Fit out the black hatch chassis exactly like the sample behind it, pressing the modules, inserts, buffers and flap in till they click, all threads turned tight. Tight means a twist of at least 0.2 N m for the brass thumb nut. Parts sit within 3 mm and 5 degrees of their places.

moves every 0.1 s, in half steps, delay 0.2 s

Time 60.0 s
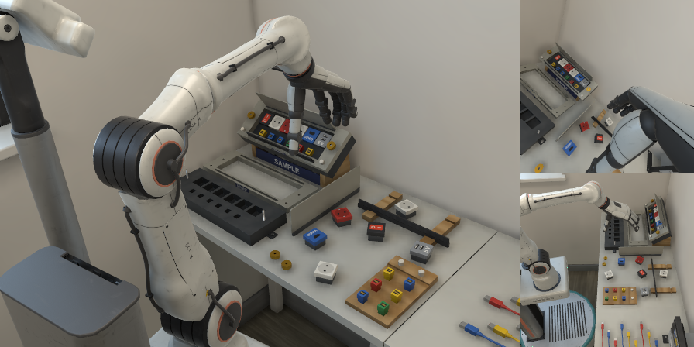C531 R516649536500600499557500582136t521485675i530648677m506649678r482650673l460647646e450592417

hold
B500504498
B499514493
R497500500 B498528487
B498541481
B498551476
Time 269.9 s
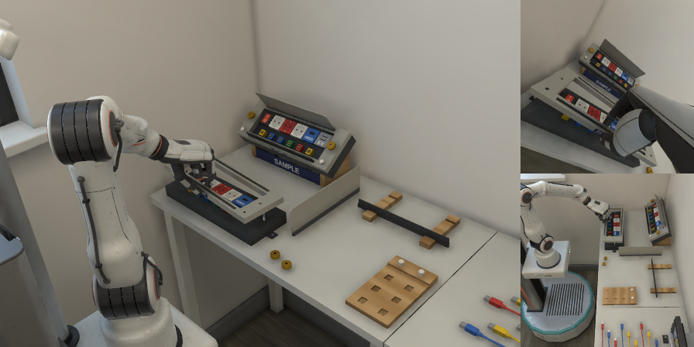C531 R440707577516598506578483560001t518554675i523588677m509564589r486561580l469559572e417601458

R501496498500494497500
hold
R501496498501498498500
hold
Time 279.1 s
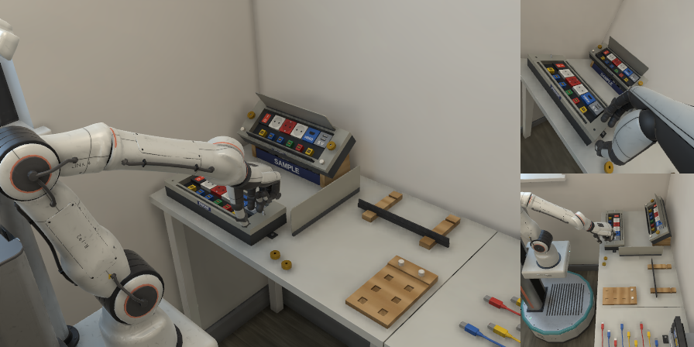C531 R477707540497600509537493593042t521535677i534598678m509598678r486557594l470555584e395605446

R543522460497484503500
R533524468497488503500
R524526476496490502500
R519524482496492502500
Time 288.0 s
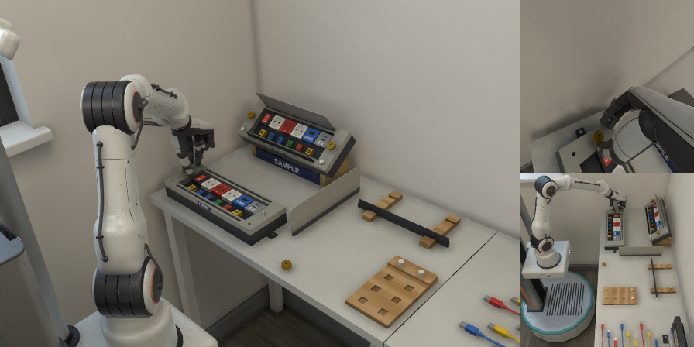C531 R423714622500600501519499598041t512530677i533593678m509592678r486558593l470555584e418607494

R523498437t504506499
R568498464t500500499m500498499
R567504511t499498500m499488496
R538504551i498491498
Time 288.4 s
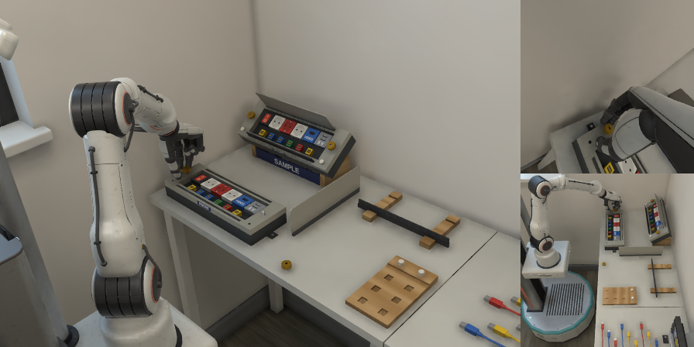C531 R424713614501600503519496598035t523543676i535601680m509597679r486557594l470555584e418604485

R480500557497500500500i499494499m500499500
R433498529i500499500m500501501
R432496481
R461496442t512512499
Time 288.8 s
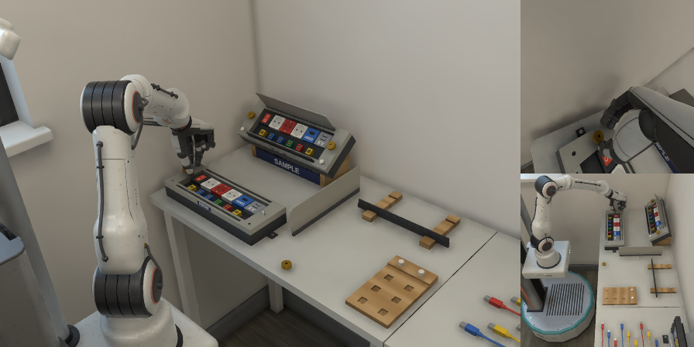C531 R423714622500600500519500598040t511531677i533591678m509591678r486557594l470555584e418607494

R523498437
R567498463t500501500
R567504511m499488496
R539504553i498491498m499493497
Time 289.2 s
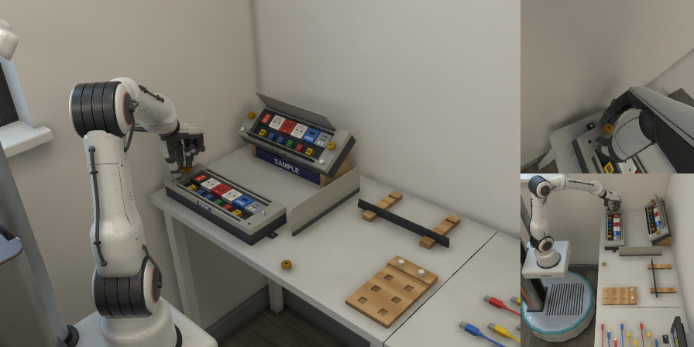C531 R424713614501600503519497598036t523542676i536601680m509597680r486557594l470555584e418604485

R478500555i499494499m500499500
R431498530i500499500m500501501
R431496479
R461496442t513511499i500501500
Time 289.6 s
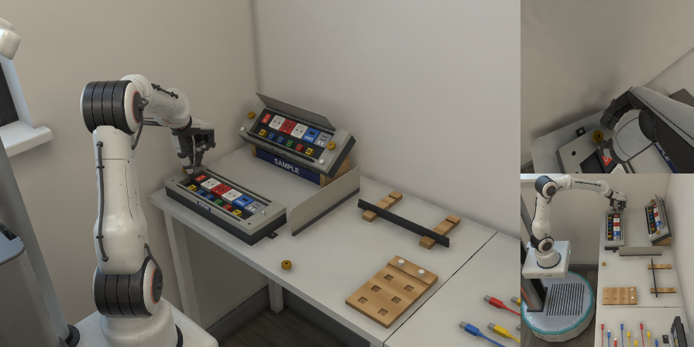C531 R423714622500600500519500598039t511531677i533591678m509591678r486557594l470555584e418607494

R521498439t504505499
R570498465t500501500
R570504511m499488496
R538504551t499499500i498491498m500493497
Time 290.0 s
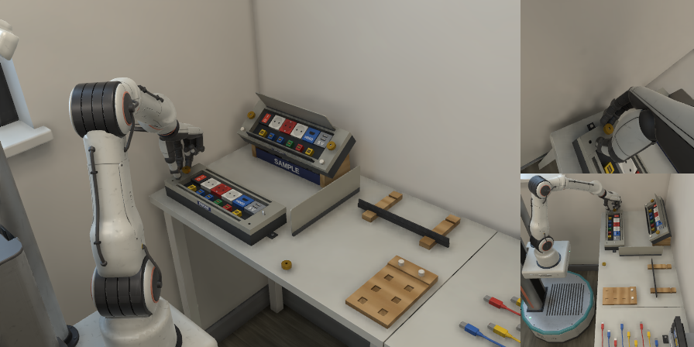C531 R424713614501600503519497598036t523542676i536600679m509597680r486557594l470555584e418604485

R478500555i499494499m500499500
R433496532i500499500m500501501
R432496481t506503500
R462496440t511512499i500501500m500501500
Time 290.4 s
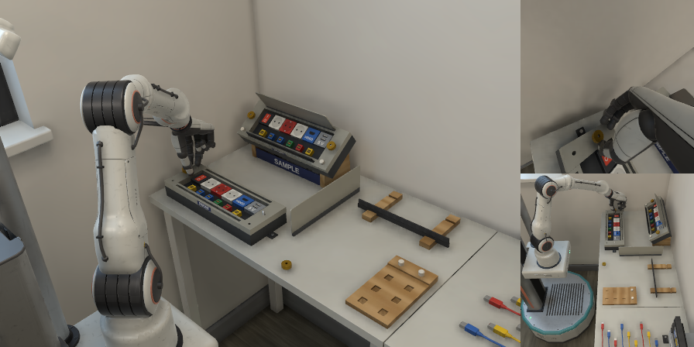C531 R420714622500600501519499598038t516532677i534591678m509592678r486557594l470555584e418607494

R523496437
R569498467t500501500
R569504512m499487496
R538504551i498491499
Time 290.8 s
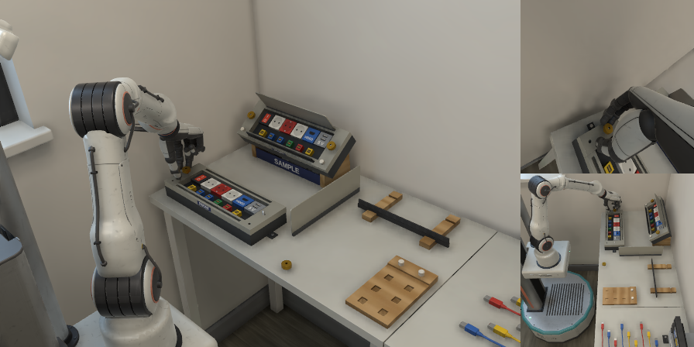C531 R424713614501600503519497598036t523542676i536600679m509597679r486557594l470555584e418604485

R478500555i499494499m500499500
R431498530i500499500
R432496481m500501501
R461496442t512512499i500501500m500501500
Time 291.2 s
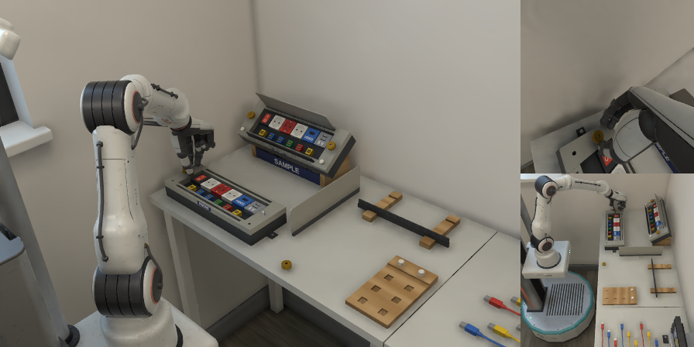C531 R423714622500600500519500598039t512531677i534591678m509591678r486557594l470555584e418607494

R512498441t504505499
R546498466t500501500
R543502481t499499500m499488496
Rm499486496
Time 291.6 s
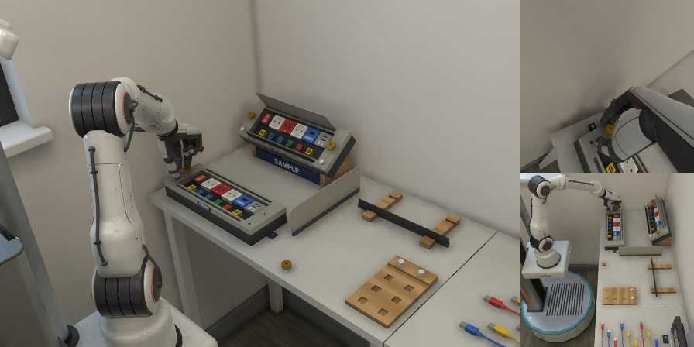C531 R422713614501600503519497598036t523542676i535596679m510603681r486557594l470555584e418604485

Rt499499500i497490498m499490497
Ri497487498m500491498
Ri497485497
Ri497482496
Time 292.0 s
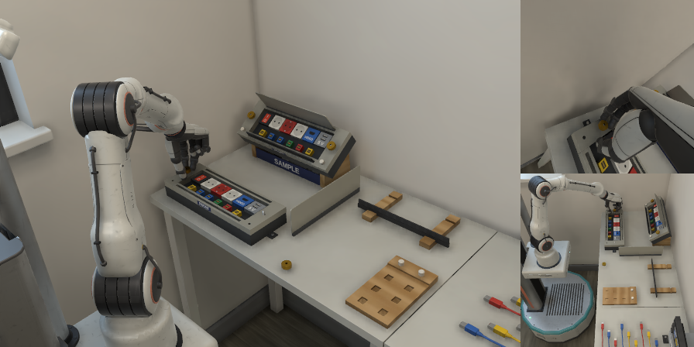C531 R424713613500600502519497598034t521541676i535602680m508590677r486557594l470555584e418604485

Ri496480496m500497499
R504504490i496479495m500499499
R513504488i496477495
R526504491i496476494m500500499
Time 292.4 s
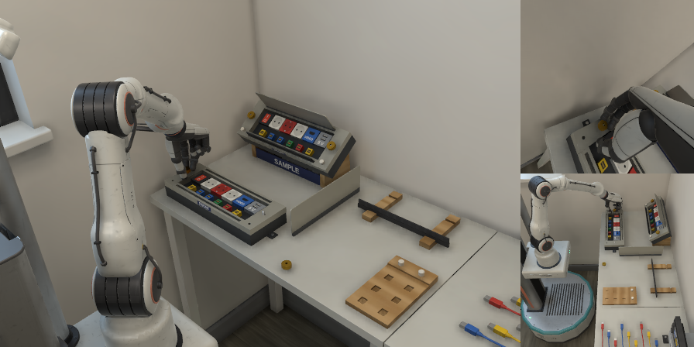C531 R424713614501600503519497598033t521541676i535601680m509588677r486557594l470555584e418604485

R528502519i496474494m500503501
R516502551i497475493m500504501
R472500553m500503501
R430498529i501504501m500502501
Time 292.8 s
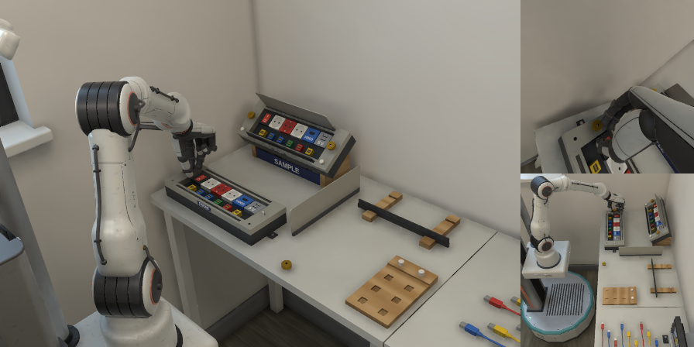C531 R429714619500600501520499598022t521541676i531578674m509590677r486557594l470555584e420606491

R432496481t506503500i502514504
R461496442t512511500i502515505
R523496440i502510503
R568498464t500501500
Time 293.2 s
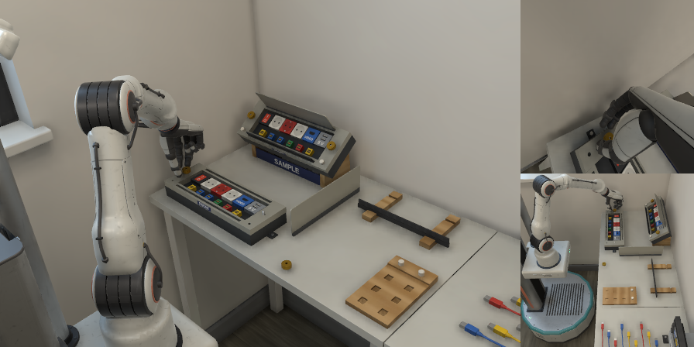C531 R418714617501600501519498598030t522540677i533588677m509595679r486557594l470555584e417605489

R567504511m499487496
R539504553i497491498
R480500557i498493499m500499500
R433498532i500499500
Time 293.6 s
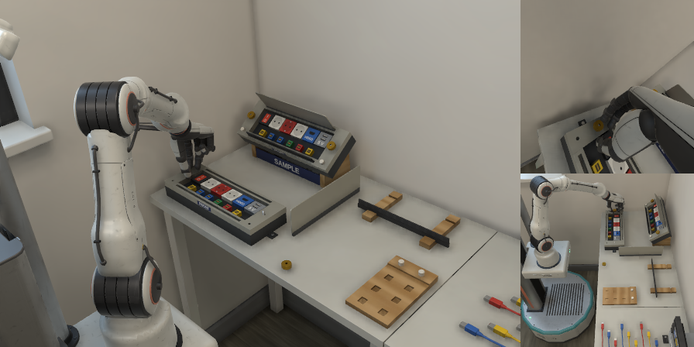C531 R428714621500600501519499598030t521541677i534592678m509591677r486557594l470555584e420606491

R431496479m500501501
R459496440t513511499m500501500
R523498440t504505499
R568498464t500501500
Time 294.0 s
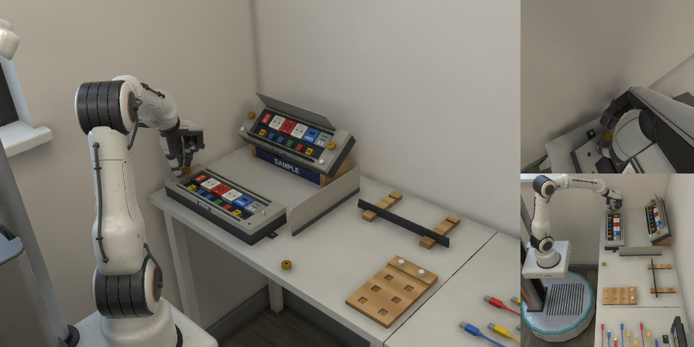C531 R418714617501600501519498598032t522540677i534592678m509595679r486557594l470555584e417605489

R570504511m499488497
R539504553t499499500i497491498m500493498
R480500557i498494499m500499500
R431496530i500499500
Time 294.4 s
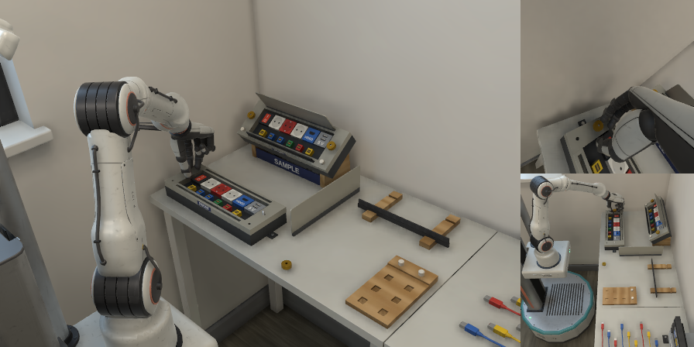C531 R428714621500600501519499598030t521540677i534592678m509591677r486557594l470555584e420606491

R431496479i500501500
R461496442t512512499m500501500
R524496439t504505500
R568498464t500501500
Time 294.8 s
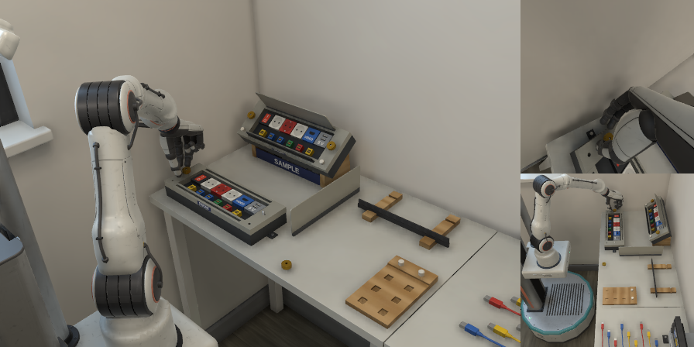C531 R418713615501600502519498598034t522541676i533592678m510600680r486557594l470555584e417605489

R567504511m499488497
R538504551i498491498m500493498
R478502555m500499500
R431498530i500499500m500501500
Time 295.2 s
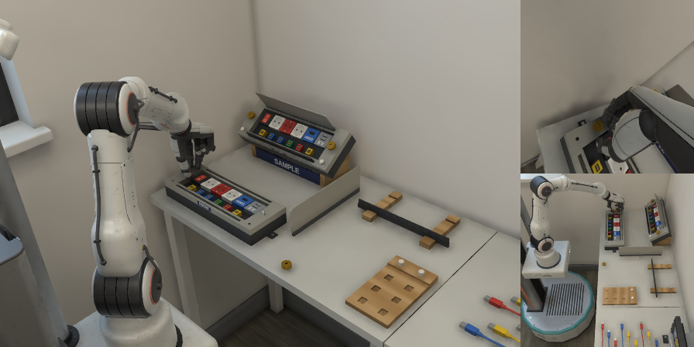C531 R429714619500600502519498598029t522541677i534593678m509591678r486557594l470555584e420606491

R432496481
R461496442t514512499
R523498437t505506499
R568498464t500501500
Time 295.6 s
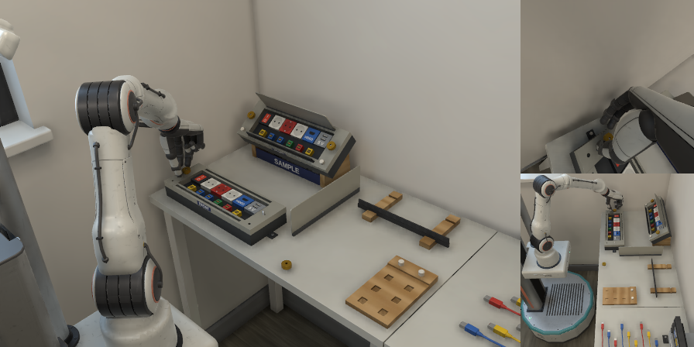C531 R418714617501600501519498598031t521540676i534592678m509594678r486557594l470555584e417605489

R569502509m499488497
R542504550m499492498
R480502557t499499500i499494499m500499500
R431498530i500499500m500501500
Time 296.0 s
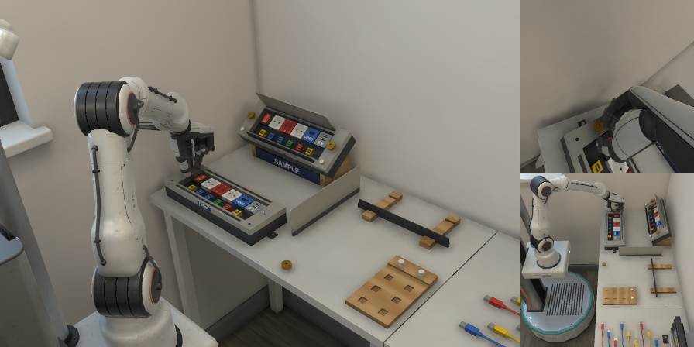C531 R429714619500600502519498598029t522541676i534592678m509591678r486557594l470555584e420606491

R431496479t507503500
R455496439t518509500i500501500m500501500
R509496441t507506500
R546498466t500501500
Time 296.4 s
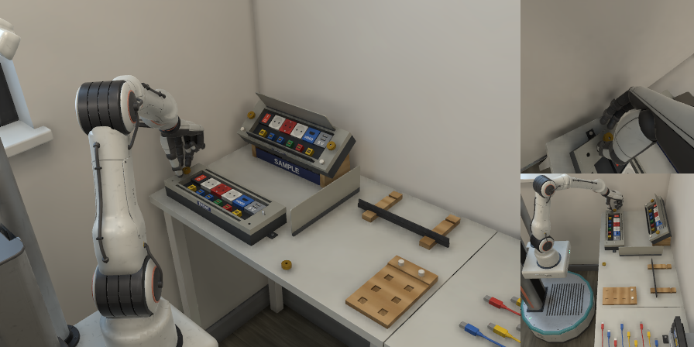C531 R418713615501600502519498598034t523541676i534591678m509600680r486557594l470555584e417605489

R544504480m499488497
R522504487m499486496
Ri497494499m499487496
Ri497490498m500490497
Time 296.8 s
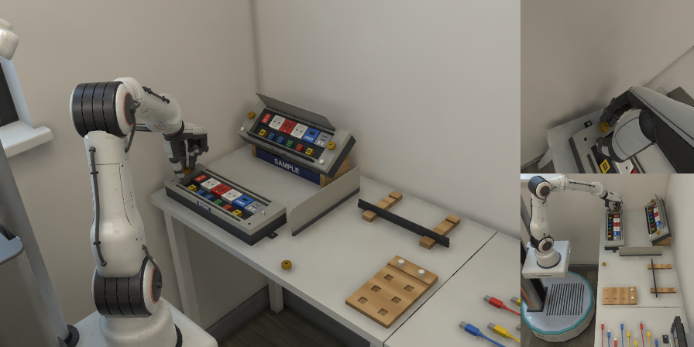C531 R423713614500600503518497598035t522541677i536600679m509596679r486557594l470555584e418604485

R504504490498500499500t499501500i497492498m500496498
R504504495498490499500t499504500i498493498m501500499
R503506503497476500500t500504500m500501500
R501504508497470500500t500504500i498495499
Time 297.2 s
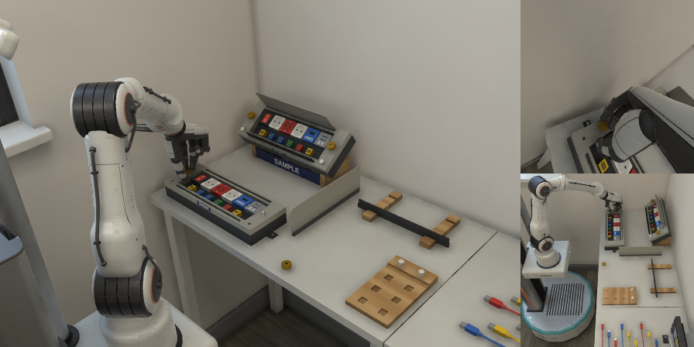C531 R424713614501600503515497599033t521542677i536600679m509593677r486557594l470555584e418604485

R499504510497470500500t500504500i498497500
R498502514500468500500i499499500
R498498514502472501500t500503500
R501496508502484501500t501504498i500496499m500498499r500500499
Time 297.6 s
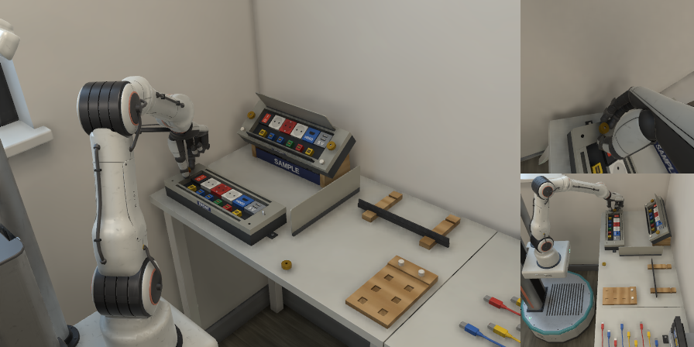C531 R423714617501600501489499599028t521546677i534596678m509593678r486557594l470555584e420606490

Rt503518494i499490497m500492497r500501497l500501497
Rt504532488i498484496m500486495r500500496l501500496
Rt506539484i498484495m499485494r500500496l501501496
Rr500500496l501501496
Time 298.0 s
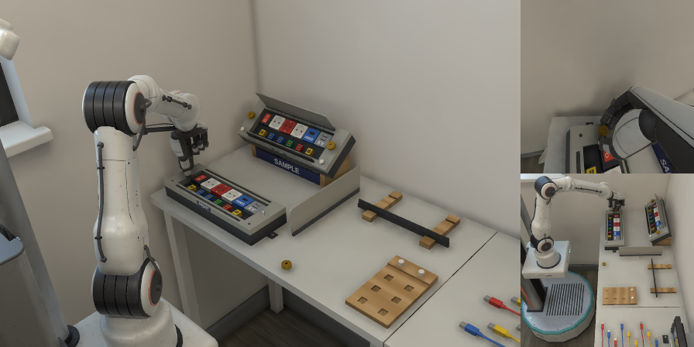C531 R424714617500600501484499599017t519549676i533589676m509585675r486557591l470556582e421607492

Rt508536485i498486495m500490496r500500496
Rr500501496l500501497
R499496502502506501500t508536485r500501496l500501497
R499496502502518501500i498486496r500501496l500501497
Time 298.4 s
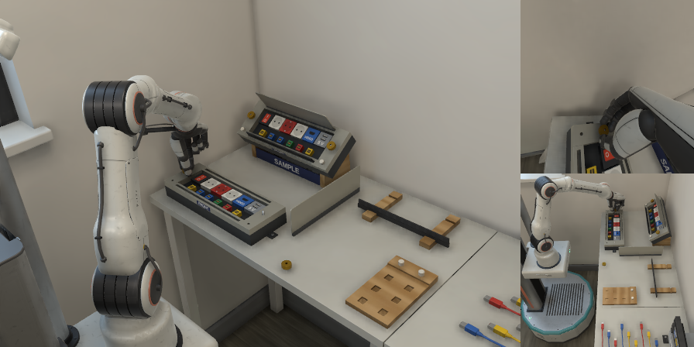C531 R424714617500600501484499599015t518550675i533588676m509584675r486557586l470557577e421607492

R496496502502528501500
R496496502503534500500r499501497l500501497
R497496500503534500500
R497496500503534500500t513536485r499502498
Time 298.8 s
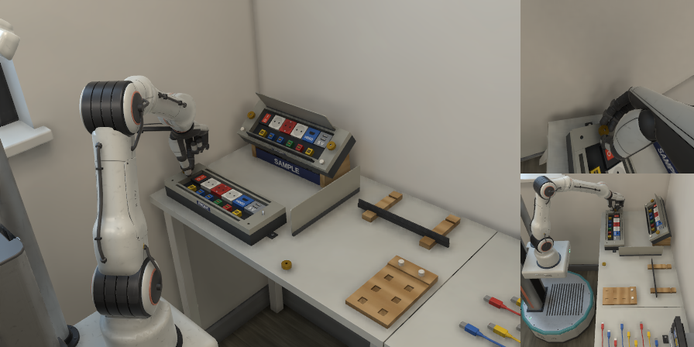C531 R423715617500600501506499600014t514551675i533587676m509584675r486558581l469559573e420606490

R497494503503534500500
R496494502501536498500t517535486r500502499
R497494503500538500500
R497494503503534500500t519532487i497485495m499491496
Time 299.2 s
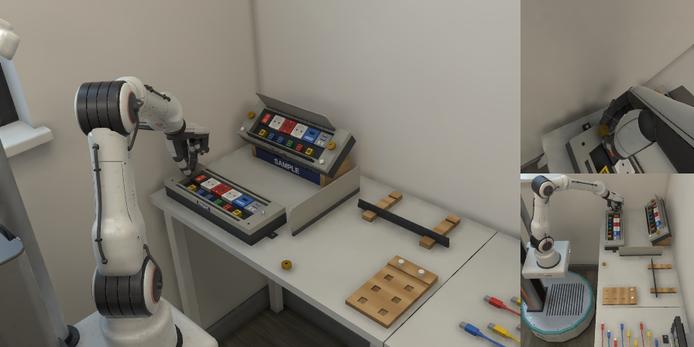C531 R424715617501600501531499595010t512554674i534587677m509583674r486560580l469559572e417606490

R496494505503520500500
hold
Rt520532486i496484494
hold
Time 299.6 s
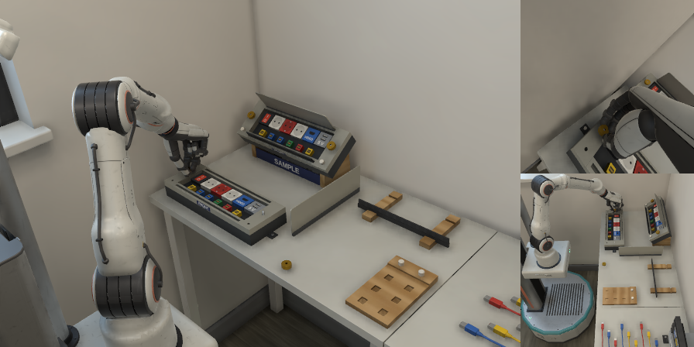C531 R424714617501600501543499590009t512554674i534587677m508582674r486561580l469559572e416606491

R498494506501496498500t514522493i498489497m500495498
R496494505501486498500t503506499i500497500m500499500
R497494503502478501500t499500500i501500500m500501500
R497496503502476501500t500500499i500502500m500502500
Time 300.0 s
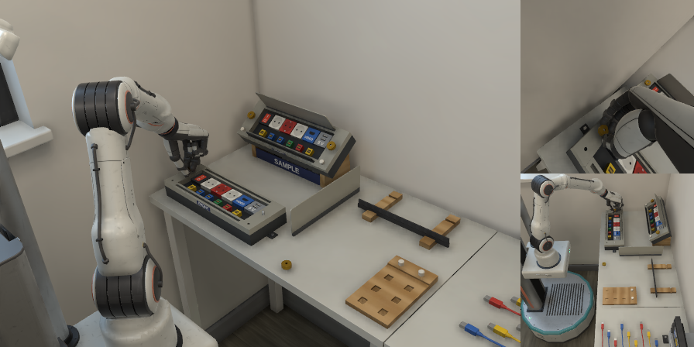C531 R424714617502600501538498592011t513552675i534588677m508582675r486561580l469559572e417606491

R499496502502476501500t500500499m500503500
R500496500502472501500t501500499i500503500m500502500
R500496500502470501500t501499500i500503500m500503500
R501498498502468501500t501499500i500501500m500503500
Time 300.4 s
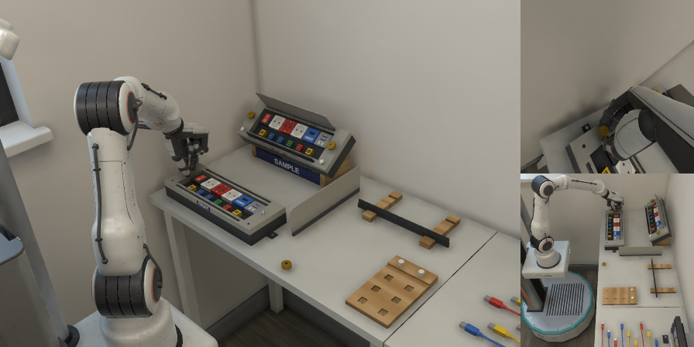C531 R423714618501600501519499598018t511548675i534590677m508585675r486561580l469559572e418606490

R501498498502472501500t501501499i500499500
R501498498502484501500t501501499i500497500m500499500
Rt501502499m500497500
R500498497500500500500
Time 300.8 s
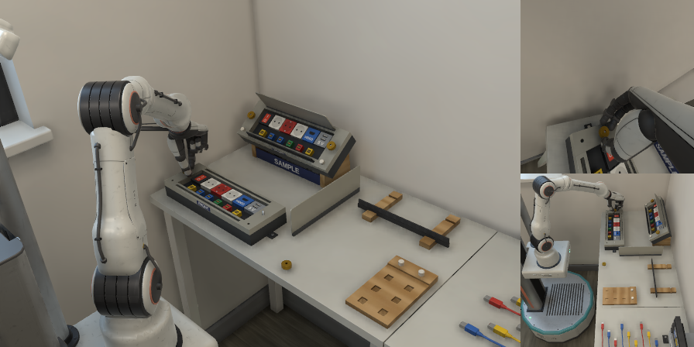C531 R423714618500600502500498600021t512546674i534590677m508587675r486561580l469559572e420606491

Rt501503499r501500500l499500500
hold
Rm500500499
Rt509496502i500502501m501505503r499498507l502498506
R501498498500490500500t509495502i500498501m501501503r499497514l502496512
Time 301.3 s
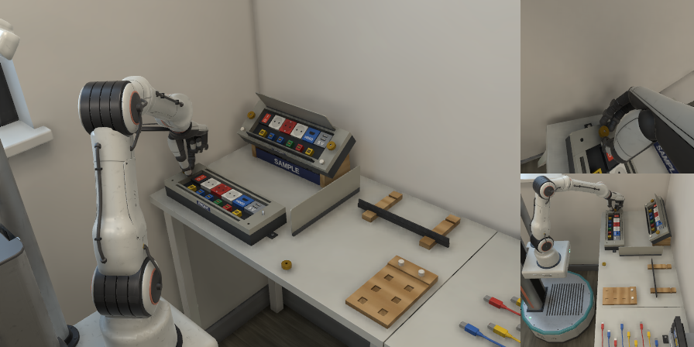C531 R423714618500600502500498600019t512547674i534589677m508585675r487561580l468559572e420606490

R501498498500476500500t507496502i500497501
R501500498500474500500i500495500m500496501
R501500498502484501500i500494500m500495500
Ri500494500m500495500
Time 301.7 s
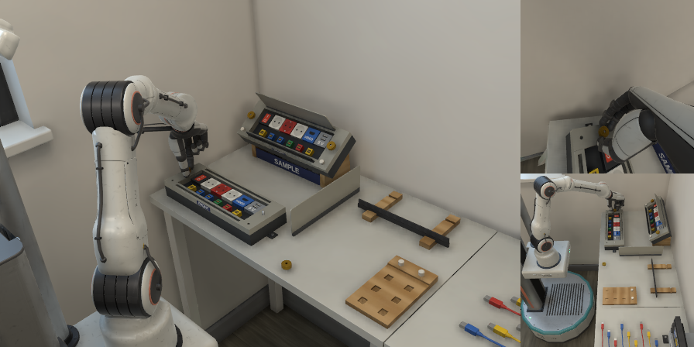C531 R423714618500600502487498599022t522543676i534586678m509586678r486558593l470555584e421606492

Rt499501500i499498499m500499499
Rt501516496i498492497m500493497r500500498l501501498
Rt502530490i497485494m499486493r500500496l501501496
Rt504537485i496481492m499482491r500500496
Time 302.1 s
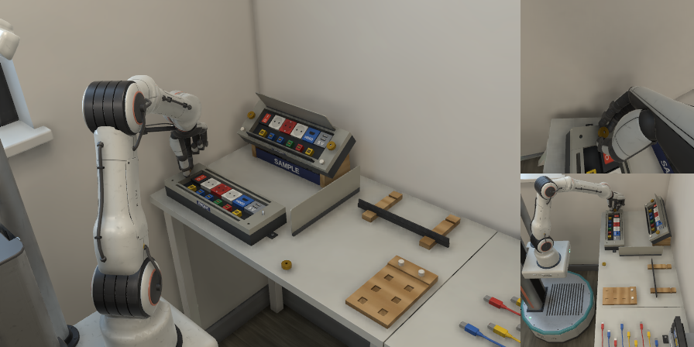C531 R423714618500600502484498599018t522544676i534583678m509583678r486558593l470555584e421607492

Rt504535486r500500496l501501496
R501498496500504500500t504535486i496480492m499482491r500500496l501501497
R501498496500518500500r500501496l501501497
R500500497500530500500r500501496l500501497
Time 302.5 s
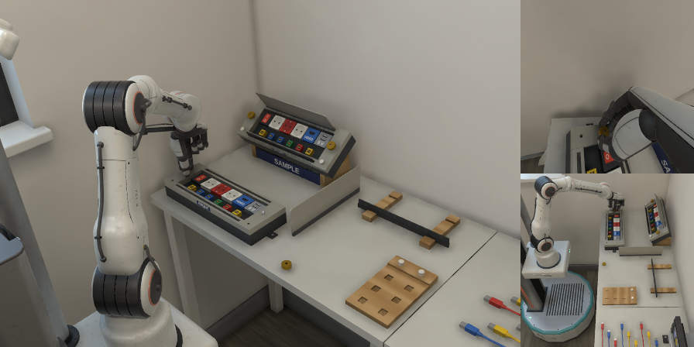C531 R423714618500600502487498599014t521547675i534583678m508582677r486558587l470557578e421607492

R500498497500532500500
R500498497500532500500m500483492r499501496l500501497
R498498499500532497500t506532488m500484493r499501496l500501497
R500498497500532497500t507525491i496484494m500487494l500501497
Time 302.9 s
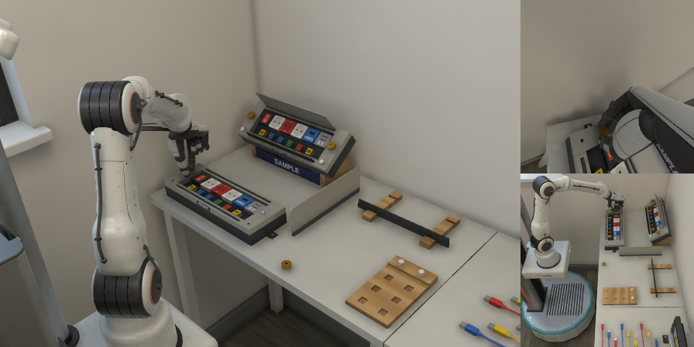C531 R423714618500600502512498599013t518548675i535582678m509582677r486559582l470558574e419606490

R500500497498534499500t508529490i495483494m499485493r500502498l500501498
R500500497500536500500t509533488i495481493m499483492
R498498499500534500500t508535486i495480492m499482491r500502499
R501498498498522499500t509535486
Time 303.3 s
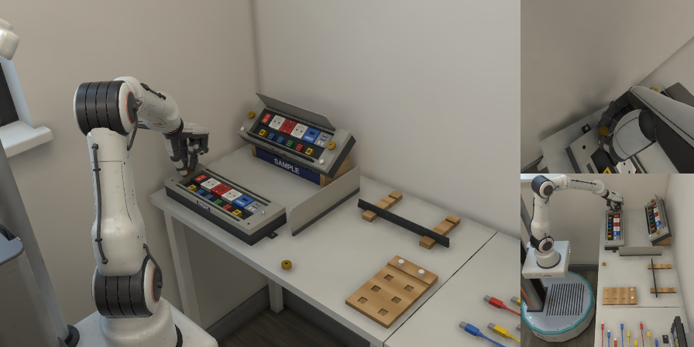C531 R423714618500600502537498593013t519547675i535582678m508582677r486561580l469559572e417606490

hold
hold
R500500497500498500500t509533487m500484492
R500500497500488500500t504516495i497491496m500492496
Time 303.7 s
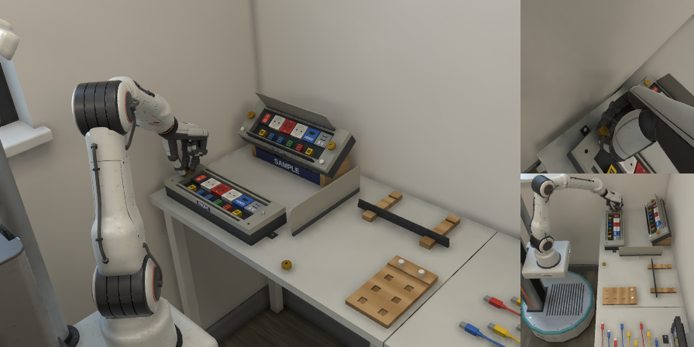C531 R423714618501600502542498591013t519547675i535582678m508581677r486561579l469560572e416606491

R500500497500480500500t499500500i500501500m499500500
R500498497500476500500t499499500m500501500
R500498497500476500500t499499500i500501500m500502500
R501500498500474500500t499498500i500501500m500502500
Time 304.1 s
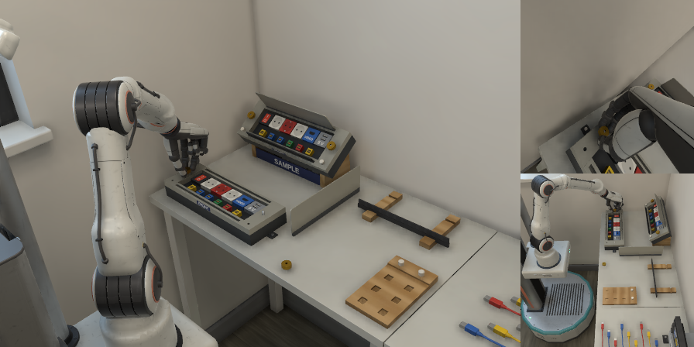C531 R423714618501600502530498595017t520546676i535584678m507582677r486561579l469560572e417606490

R501500498500470500500t499497500i500502500m500503500
R501498498502468501500t500493500i499508499m501508500r500499502l500499502
R503498497502470501500t501493500i499509499m501508500r500497509l501497507
R501498498502482501500t502493501i499506500m501505500r500498506l501498505
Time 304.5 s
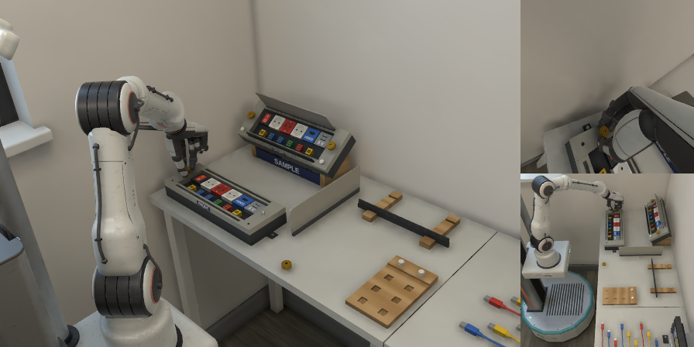C531 R423714618501600501508499600024t519542676i535588678m508587678r486561580l469559572e419606490

Rt502497501i500501500r500496506l501498507
Rt501502500r500497505l501499506
Rt500505500i500498500l501499506
Rr500500503l500500503
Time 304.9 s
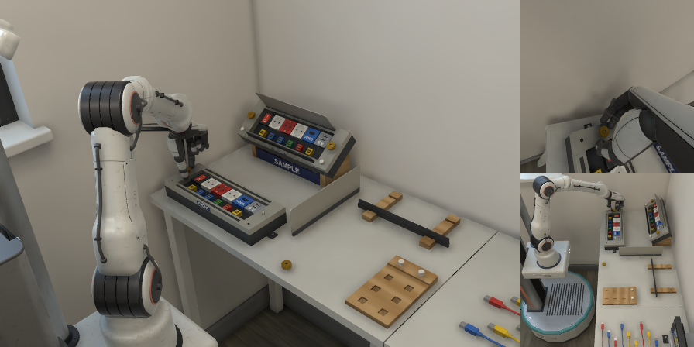C531 R423714618500600502500498600035t521537676i534593678m509592678r486556589l470556581e420606490

Rr500501502
Rr500501502
R500496497t501503500r500501502
hold
Rt501503500
hold
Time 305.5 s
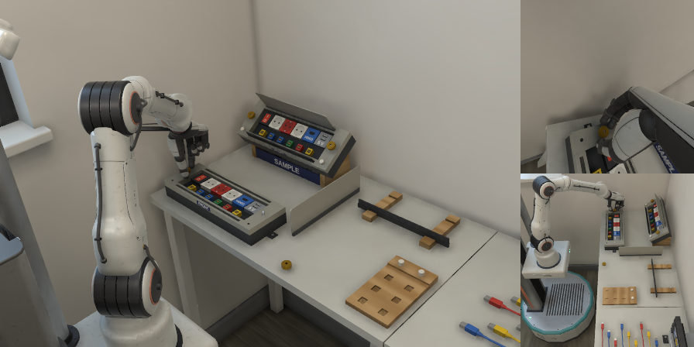C531 R423714618500600502500498600031t521540677i534592678m509592678r486557594l469556584e420606490

hold
R501500498500486500500i500496500m500496500
R501500498500472500500t501502499
R501498498500476500500i500496500m500496500
R501498498502488501500i500496500m500496500
Rt500499500i500496500m500496500
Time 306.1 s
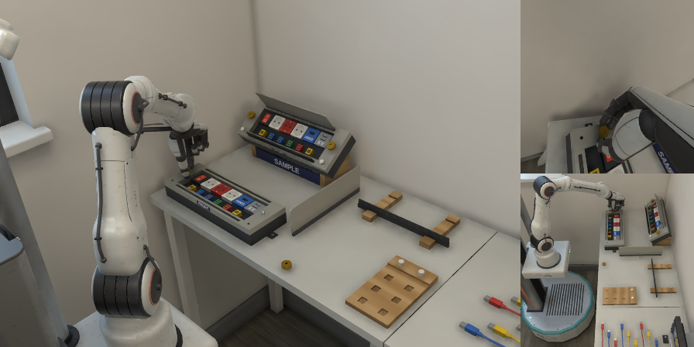C531 R423714618501600502488498599025t521542676i534588678m509589678r486557594l469556584e421606492

Ri500495500m500496500
R500498497i499500500m500495500
Rt500503499i499498499m500499499r500500499l501500500
Rt501515496i498493497m500494496r500501497l501500498
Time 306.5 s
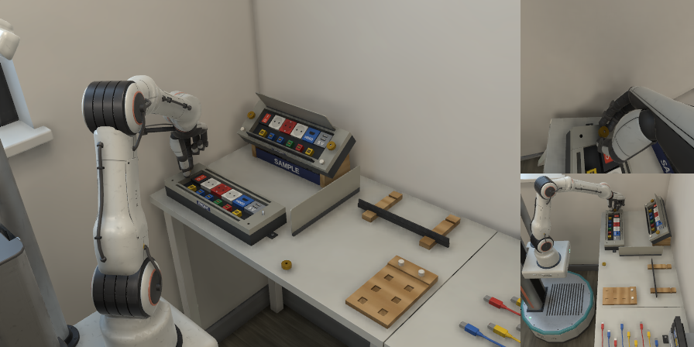C531 R423714618500600502484498599022t521542676i534585678m509584678r486557594l469556584e421607492

Rt503528491i498486495m499488494r500500496l501501496
R500498497500508500500t504535487i497481493m499483492r500500496
R500498497500522500500r500500496l501501496
R500498497500530500500i496481493r500500496l501501497
R500498497500532500500t506533487r500501496l500501497
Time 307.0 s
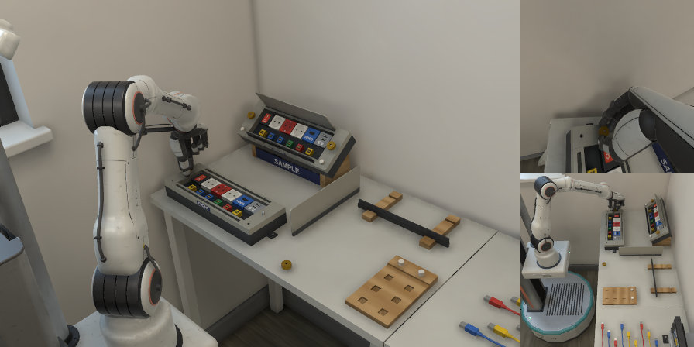C531 R423714618500600502489498599014t521547675i534583677m508582676r486557589l470557580e420606491

R500498497498532499500m499484493r499501496l500500497
R500498497498532499500r499501496l500501497
R501498498500534500500
R501498498501534498500t510533487m500482491r500501497l500501497
